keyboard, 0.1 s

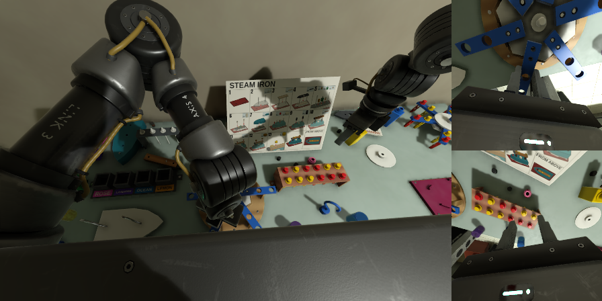R 374 416 317, 0 100 0, 77 -1 64, 44. L -15 522 102, 0 100 0, 91 0 -42, 23. Base. Camera 1448, 0 84 54, 100 0 0

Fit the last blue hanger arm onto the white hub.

L> f4 w1 x10
